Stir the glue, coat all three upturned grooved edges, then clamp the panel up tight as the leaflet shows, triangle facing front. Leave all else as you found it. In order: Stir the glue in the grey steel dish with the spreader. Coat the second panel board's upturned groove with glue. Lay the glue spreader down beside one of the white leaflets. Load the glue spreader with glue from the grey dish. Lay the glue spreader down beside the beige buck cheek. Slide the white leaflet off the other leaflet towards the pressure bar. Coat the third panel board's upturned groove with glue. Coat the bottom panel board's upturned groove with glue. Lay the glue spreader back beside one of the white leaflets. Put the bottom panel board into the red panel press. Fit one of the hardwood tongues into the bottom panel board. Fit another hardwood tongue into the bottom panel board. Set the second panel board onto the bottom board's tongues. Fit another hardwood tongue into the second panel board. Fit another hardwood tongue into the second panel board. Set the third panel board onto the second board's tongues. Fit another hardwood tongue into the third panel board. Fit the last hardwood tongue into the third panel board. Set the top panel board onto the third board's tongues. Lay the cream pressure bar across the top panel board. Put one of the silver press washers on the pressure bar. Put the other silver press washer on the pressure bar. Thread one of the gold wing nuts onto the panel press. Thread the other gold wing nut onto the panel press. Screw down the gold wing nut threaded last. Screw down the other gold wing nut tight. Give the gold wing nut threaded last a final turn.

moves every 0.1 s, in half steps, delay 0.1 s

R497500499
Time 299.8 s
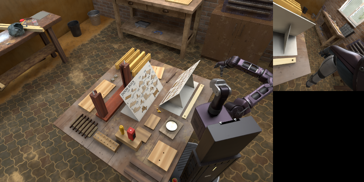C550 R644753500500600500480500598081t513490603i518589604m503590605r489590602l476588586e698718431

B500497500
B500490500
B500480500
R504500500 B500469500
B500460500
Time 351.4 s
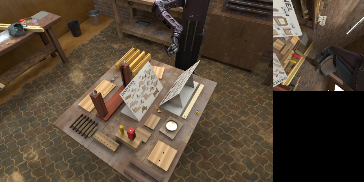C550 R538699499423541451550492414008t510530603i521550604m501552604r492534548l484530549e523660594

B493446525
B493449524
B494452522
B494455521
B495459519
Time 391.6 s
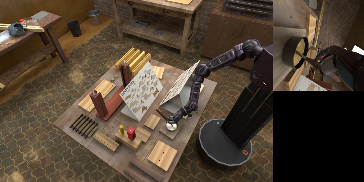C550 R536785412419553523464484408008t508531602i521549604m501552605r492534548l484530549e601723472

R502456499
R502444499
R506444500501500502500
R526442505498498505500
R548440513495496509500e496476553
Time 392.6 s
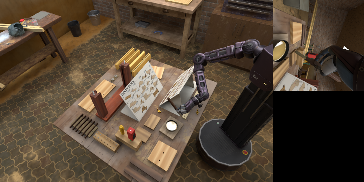C550 R557758417411544513473472408008t508531602i521549604m501552605r492534548l484530549e600714494

R587442523489494515500e539514555
R587442523489492515500e554524558
R581444524490492517500e558528554
R554462515e539518534
hold
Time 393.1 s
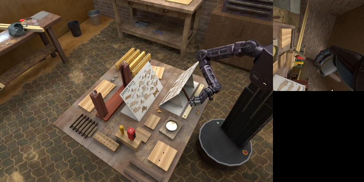C550 R575745423406535505481462409008t508531602i521549604m501552605r492534548l484530549e609717505

R503498497499500503500
hold
hold
hold
hold
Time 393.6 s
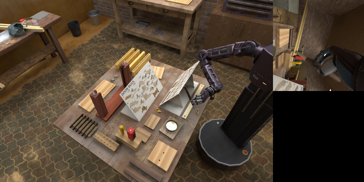C550 R576744423406534504482461410008t508531602i521549604m501552605r492534548l484530549e611718506

hold
R501502497
hold
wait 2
B498500501
B493498502
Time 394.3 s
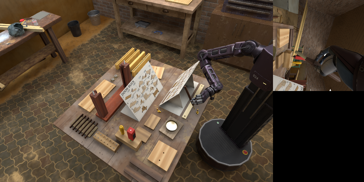C550 R576744423406534504482461410008t508531602i521549604m501552605r492534548l484530549e612718506

B486496505
B478494508
B470493511
B464491513
B457489515
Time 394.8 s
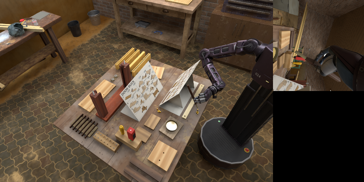C550 R583745426406534502484461409008t508531602i521549604m501552605r492534548l484530549e617718510

B451487517
B446485519
R504498500 B441484521
B438483522
B434482524
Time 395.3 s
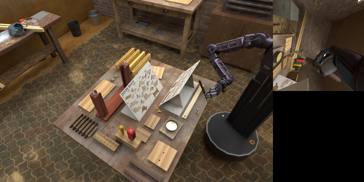C550 R605744437406534496490461409008t508531602i521549604m501552605r492534548l484530549e633718524

B432482525
B431482525
B431481525
B429480525
B430481525
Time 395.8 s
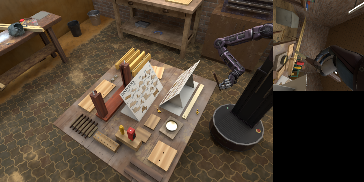C550 R636744456407534486499461408008t508531602i521549604m501552605r492534548l484530549e657718547

B432482524
B434482523
B438483522
B443485521
B448487519
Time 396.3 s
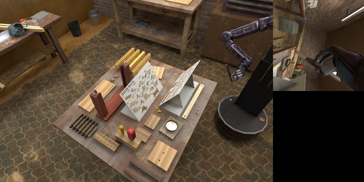C550 R662744476408534478507461408008t508531602i521549604m501552605r492534548l484530549e674718567

B453488517
B460489514
B467491512
B474493509
B481495507
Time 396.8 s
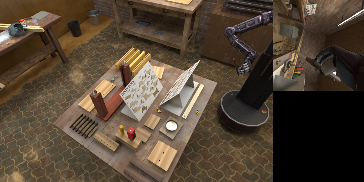C550 R676744488410533474512461409008t508531602i521549604m501552605r492534548l484530549e682719578

B488497504
hold
hold
hold
hold
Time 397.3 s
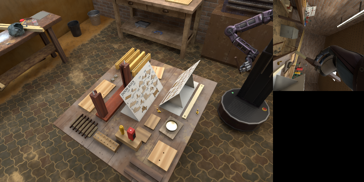C550 R680744491410534472513461409008t508531602i521549604m501552605r492534548l484530549e685719581

hold
hold
B500499500
B499497501
B499494502
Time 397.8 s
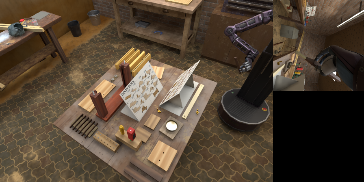C550 R679744491410534472513461409008t508531602i521549604m501552605r492534548l484530549e685718582

B499490504
B498486505
B497483506
B497480507
B496478508
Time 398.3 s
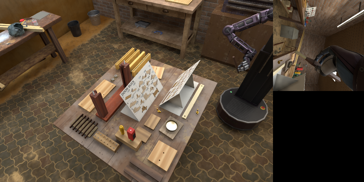C550 R676744495410534471515461409008t508531602i521549604m501552605r492534548l484530549e679718586

B496475509
B496471510
B495468511
B494465512
B494462513
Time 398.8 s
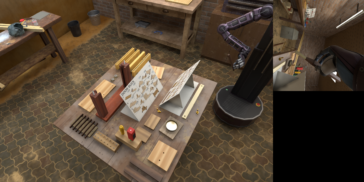C550 R670744502411534468518461410008t508531602i521549604m501552605r492534548l484530549e671718593

B494460514
B494457515
B494454516
B493452517
B492450517
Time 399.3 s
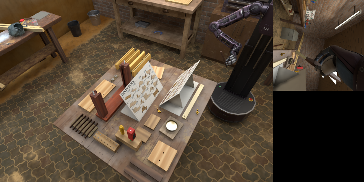C550 R657744514413534463523461411008t508531602i521549604m501552605r492534548l484530549e651718606

B492447518
B492446519
B492444520
B492442520
B492440521
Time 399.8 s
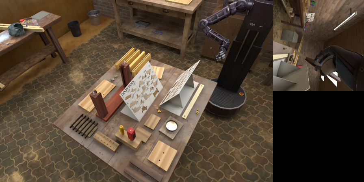C550 R644744527416534457529461413008t508531602i521549604m501552605r492534548l484530549e633718617

B491439521
B491437522
B491437522
B491436522
B491435522
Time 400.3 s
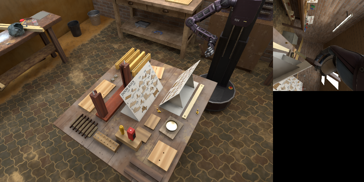C550 R623744543420534450536461415008t508531602i521549604m501552605r492534548l484530549e602718633

B491434523
B490434523
B490433523
B490432524
B491432524
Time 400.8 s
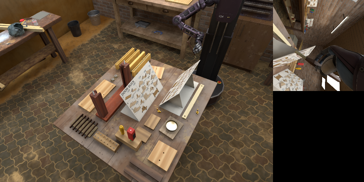C550 R603744556424534444543461418008t508531602i521549604m501552605r492534548l484530549e578718643

B491432524
B491433523
B490434523
B490433523
B491434523
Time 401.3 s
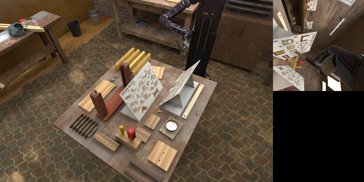C550 R578744569430534437550461423008t508531602i521549604m501552605r492534548l484530549e542719654

B491435523
B491437522
B491438521
B491439521
B492441521
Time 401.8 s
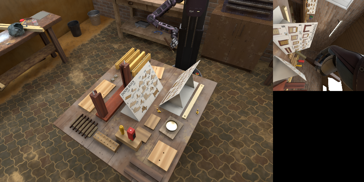C550 R557744578435534432556461427008t508531602i521549604m501552605r492534548l484530549e518719660

B492442520
B492445519
B492447519
B492448518
B493450517
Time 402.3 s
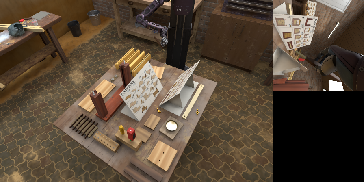C550 R535744586441534427562461432008t508531602i521549604m501552605r492534548l484530549e486719664

B493452517
B493455516
B493457515
B494461513
B495463513
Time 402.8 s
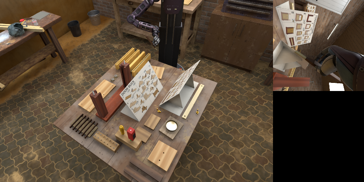C550 R517744590445534424565461435008t508531602i521549604m501552605r492534548l484530549e465719666

B495466512
B495469511
B496472510
B496475509
B496478507
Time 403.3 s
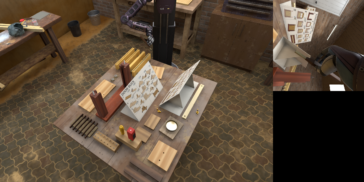C550 R506744593448534422568461438008t508531602i521549604m501552605r492534548l484530549e453719666

B497481506
B498484505
B498487505
B499491503
B499495502
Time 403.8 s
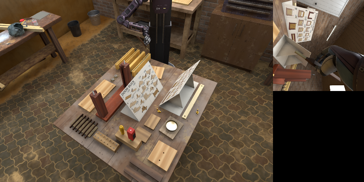C550 R499744594450534420569461440008t508531602i521549604m501552605r492534548l484530549e445719666

hold
hold
hold
hold
hold
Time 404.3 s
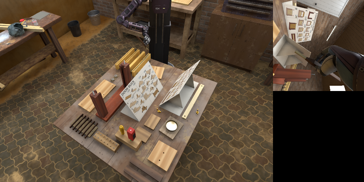C550 R499744594450534420570461440008t508531602i521549604m501552605r492534548l484530549e444718666

R503526514516500498500e498506516
R504552526531498496500e498508522
R506568536539498495500
R504568537539498495500
R503568533541498494500
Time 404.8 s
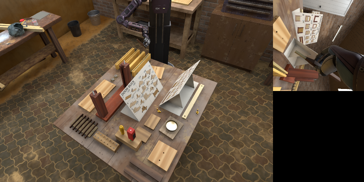C550 R499753598451547427569470435008t508531602i521549604m501552605r492534548l484530549e443720669

R504570531539498495500
R504564522526498496500
R504554511514498498500
R501532504
hold
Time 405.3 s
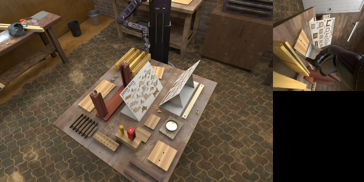C550 R499770605454566441570485430008t508531602i521549604m501552605r492534548l484530549e444721670

hold
R502500499
hold
R502504499
R503514501497500499500
R503522501
R501526502499498498500
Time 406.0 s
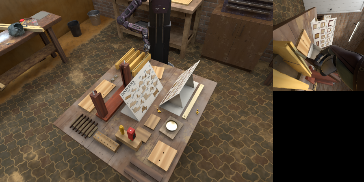C550 R499774605455567441570485430008t508531602i521549604m501552605r492534548l484530549e445723671

R488520481e499494492
R467510449e492482480
R448502419e489474472
R439500406e491474471
R435498403e496476469
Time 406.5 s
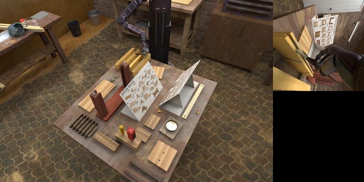C550 R492777594456567440570485431008t508531602i521549604m501553605r492534548l484530549e444719666

R436498405e500480468
R436498405e506486465
R438498404e511490463
R439500408498500501500e517494461
R444498415
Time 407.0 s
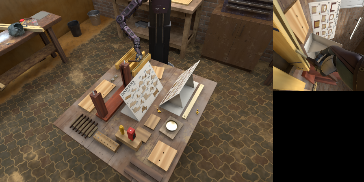C550 R476777570456567440570485431008t508531602i521549604m501553605r492534548l484530549e446715657

R447498422
R455498430
R457498435
R460498438
R467498451
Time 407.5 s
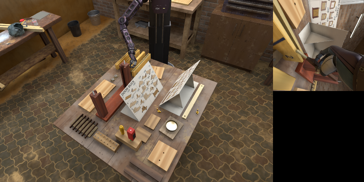C550 R463777551456567440570484431008t508531602i521549604m501553605r492534548l484530549e453716647

R478498468
R499498496
R521498530
R537500554
R543500565
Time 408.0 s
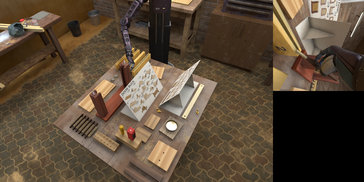C550 R461777547456567440570484431008t507531602i521549604m501553605r492534548l484530549e454717646

R545500564
R545500564e472494533
R545500564
R545500564
R543502565
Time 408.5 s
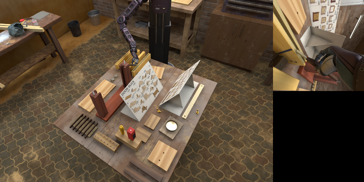C550 R472777564456566440570484431008t507531602i521549604m501553605r492534548l484530549e446715656

R542500563
R542500563
R545500564
R545502564
R544502562e497506519
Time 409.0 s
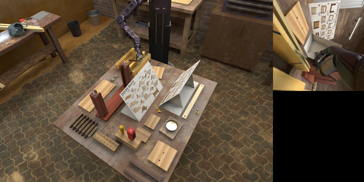C550 R481777577456566440570484431008t507531602i521549604m501553605r492534548l484530549e444717662

R544500562
R545500564
R543502565
R543502565
R544500562
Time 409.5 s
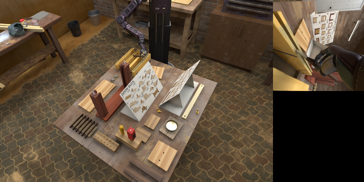C550 R491777593456566440570484431007t507531602i521549604m501553605r492534548l484530549e444719667

R545500564
R535500550
R520500529
hold
hold
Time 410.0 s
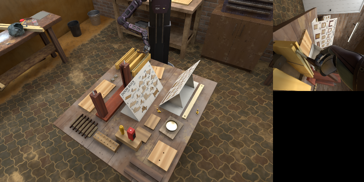C550 R499777605456566440570484431008t507531602i521549604m501553605r492534548l484530549e445723671

hold
R480502465e493484483
R455502430e489474472
R439500406e489470468
R436500405
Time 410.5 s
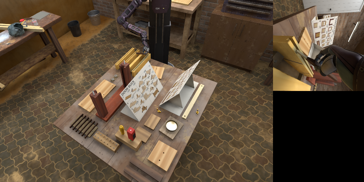C550 R495777599456566440570484431007t507531602i521549603m501553605r492534548l484530549e444721668

R435498403
R436500405
R438498404
R439498406
R443498411
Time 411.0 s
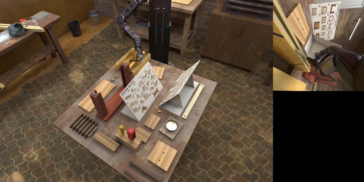C550 R479777575456567440570484431007t507531602i521549603m501553605r492534548l484530549e445716660

R446498418
R451498425
R455498432
R458498437
R462498444
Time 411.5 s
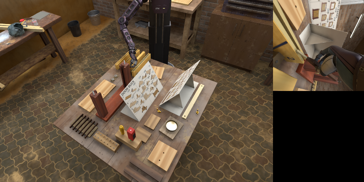C550 R464777552456567440570484431007t507531602i521549603m501553605r492534548l484530549e452716648

R473498459
R487498479
R510498513
R531498544
R541500563e458486536
